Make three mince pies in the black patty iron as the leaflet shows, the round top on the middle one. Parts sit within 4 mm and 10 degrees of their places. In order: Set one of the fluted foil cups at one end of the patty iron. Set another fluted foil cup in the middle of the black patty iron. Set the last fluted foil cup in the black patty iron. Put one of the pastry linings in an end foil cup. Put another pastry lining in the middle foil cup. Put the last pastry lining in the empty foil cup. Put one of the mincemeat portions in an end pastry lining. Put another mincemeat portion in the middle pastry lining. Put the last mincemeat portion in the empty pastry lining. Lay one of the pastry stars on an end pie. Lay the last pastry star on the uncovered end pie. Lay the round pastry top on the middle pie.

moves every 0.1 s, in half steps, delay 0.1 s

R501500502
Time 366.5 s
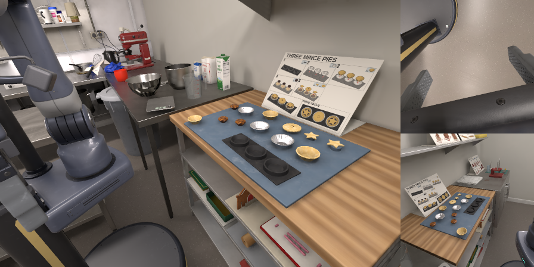C530 R436547294500600500581500442110e402469369

B501496500
B503487500
B505474500
B507462500
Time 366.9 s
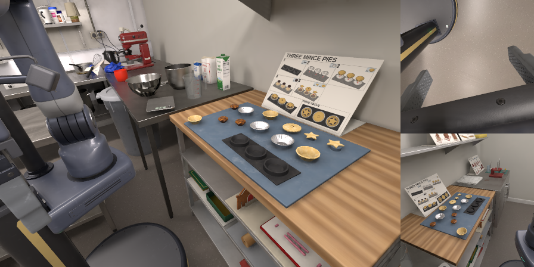C530 R441546292501600500581499442110e407469367

B509453500
B511444500
B512441499
B512439499
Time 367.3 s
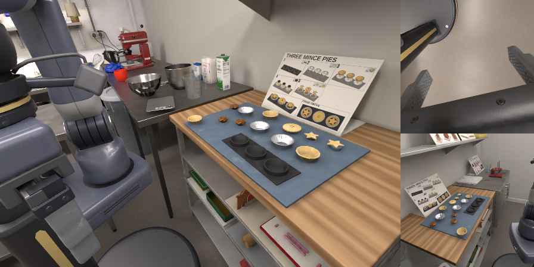C530 R462547282500600500581500442110e428469357

B512439500
B511444500
B510451500
B508461500
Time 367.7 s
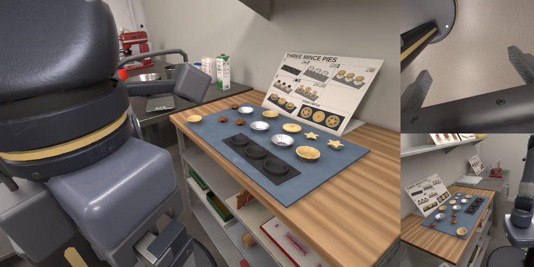C530 R483547273500600500581500442110e446469349

B506472500
B503485500
hold
hold
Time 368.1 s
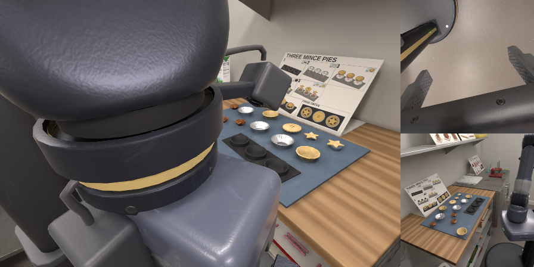C530 R493547269500600500581500442110e458469344

hold
hold
R518500505
R537500514
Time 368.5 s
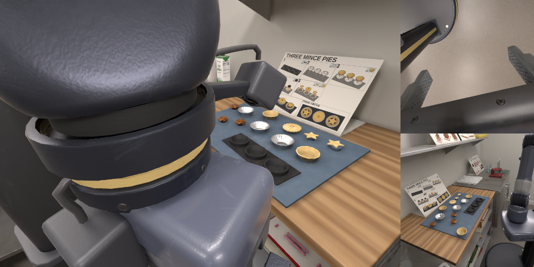C530 R494547269500600500581500442110e459469343

R563500522
R586500529
R599502538
R601502544
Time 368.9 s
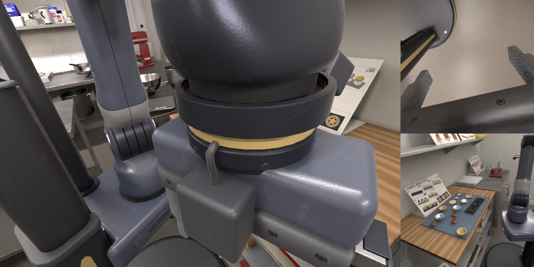C530 R508547273500600500581500442110e462470343

R600504551
R598504556
R594506562
R589506565
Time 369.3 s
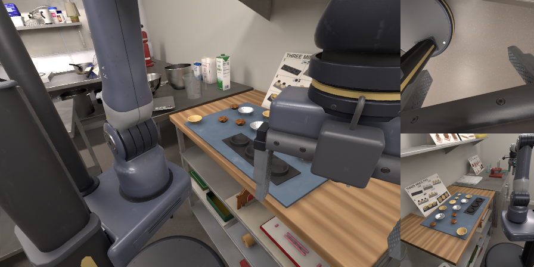C530 R530548284500600500581500442110e470472342

R585506571
R583508576
R577510581
R574510585
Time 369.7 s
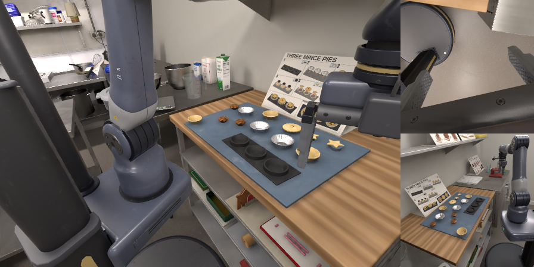C530 R549550299500600500581500442110e478474343

R569510589
R564512592
R558514594
R556514598500500500500
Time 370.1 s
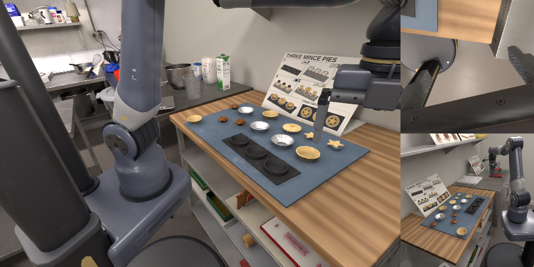C530 R565553321500600500581500442110e488476349

R548514599
R545514603500500500471
R539516605
R532516604
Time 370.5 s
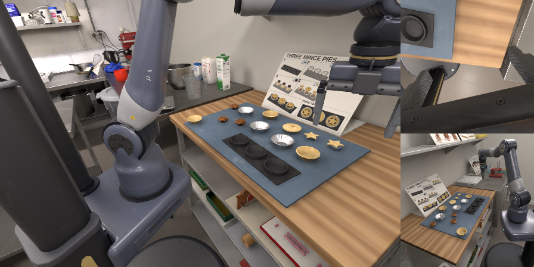C530 R576556343499600499581500442101e495479355

R527518607
R522518606
R518518606
R512520609
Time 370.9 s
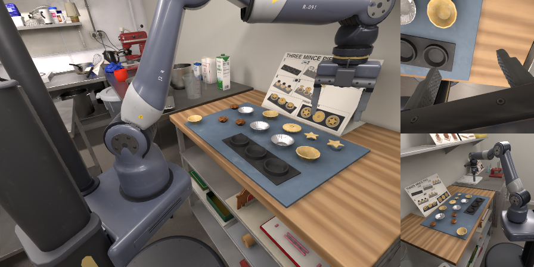C530 R581560364500600499581500442081e499481362

R508520609
R503520607
R497522609
R493524609
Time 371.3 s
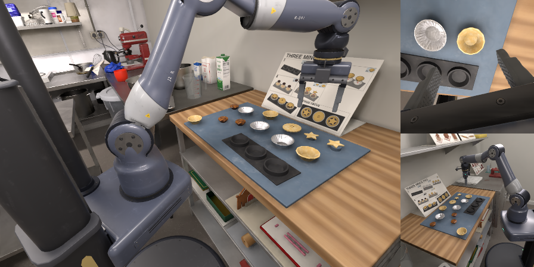C530 R583565390499600499581500442081e503486374

R488524609
R485522606
R478522605
R473526605
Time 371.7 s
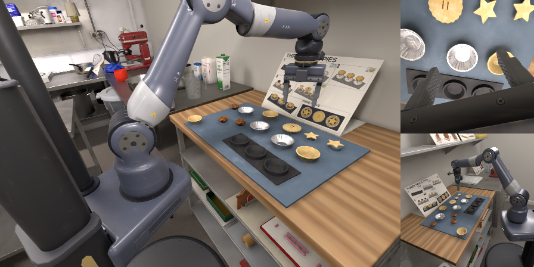C530 R580570414500600499581500441081e505489384

R469526605
R466526604
R461526602
R457528599
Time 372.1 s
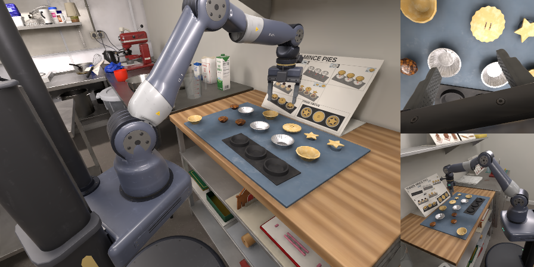C530 R573576437500600499581500442081e504494395

R454528596
R448528594
R443528592
R442528590
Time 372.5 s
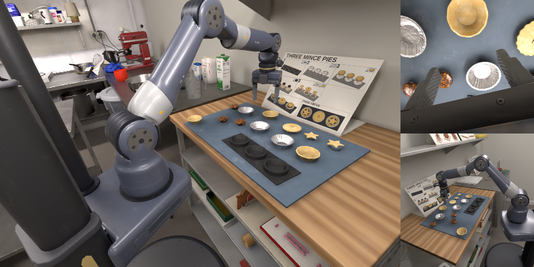C530 R563583458500600499581500441081e502498406

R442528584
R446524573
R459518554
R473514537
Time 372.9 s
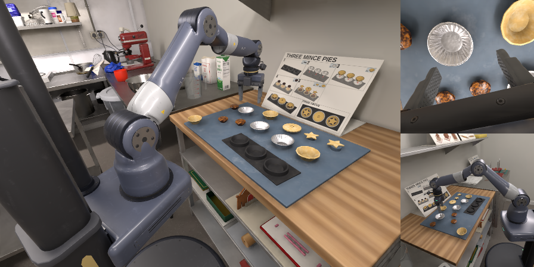C530 R553588473500600499581500442081e499502414

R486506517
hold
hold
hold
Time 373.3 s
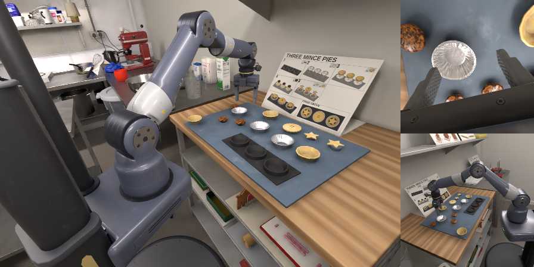C530 R550589477500600500581500442081e497504417

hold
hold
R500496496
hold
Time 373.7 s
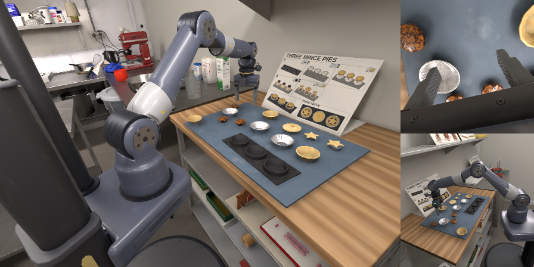C530 R550589477499600500581500442081e498504417

R498498496
hold
hold
R491498500
R478498499
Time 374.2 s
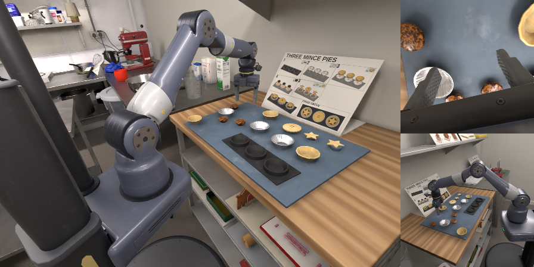C530 R550589477499600500581500442081e497504417

R456498500
R436498500
R417498501499500498500
R410498501
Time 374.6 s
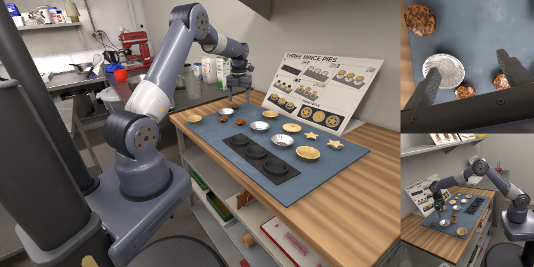C530 R537589477500600500581500442081e490497416

R428498502
R453498499
R479498498
hold
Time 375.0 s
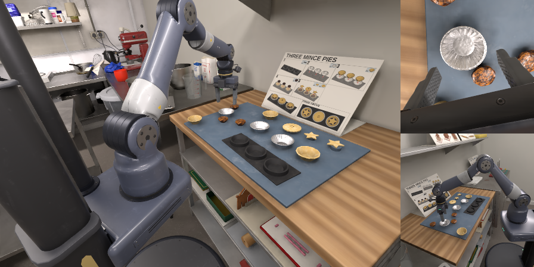C530 R526589478500600499581499441081e484493415

hold
hold
R500510500
R502522504
R502540505
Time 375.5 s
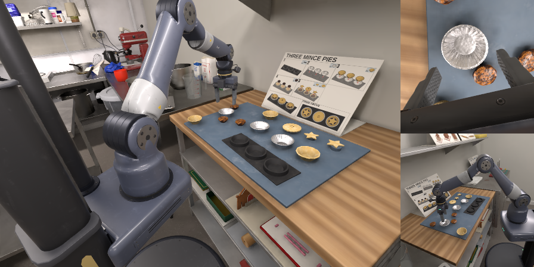C530 R526590478500600499581499441081e484494415

R502548505502500499500
R501544502
R499528498
R501518497
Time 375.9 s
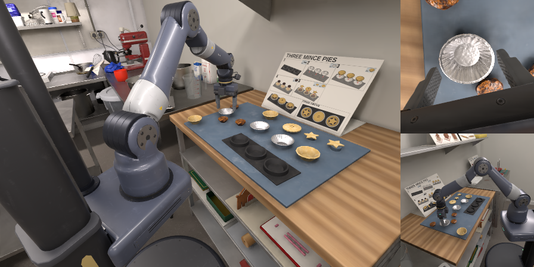C530 R526600479501600500581500441081e486498419

R501510497
hold
hold
R499498498500498500497
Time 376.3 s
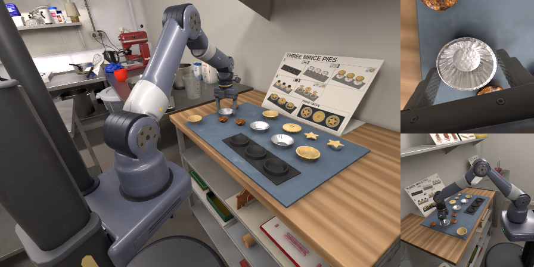C530 R527602479501600500581500441081e487499419

hold
R499498498500500500497
hold
R499498498500500500497
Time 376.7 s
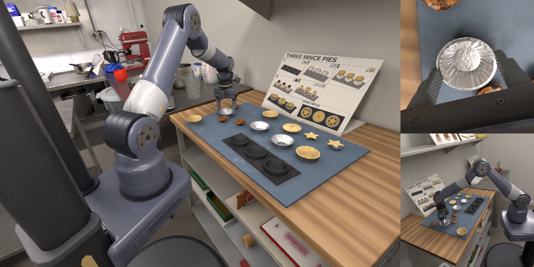C530 R526602479500600500581500442075e487499420

hold
hold
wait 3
R499494498
R499492498501500502497
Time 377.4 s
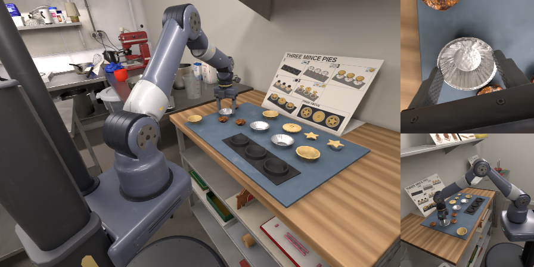C530 R526602479500600500582499442072e487499420

R501486497503500501509
R501480497
R500464496
R500450487
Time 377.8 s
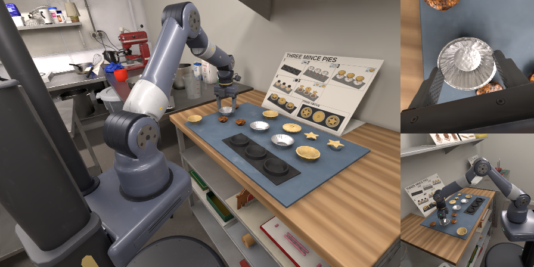C530 R527599479500600501581500442071e486497418

R503450454
R504468421
R507482400
R509492395
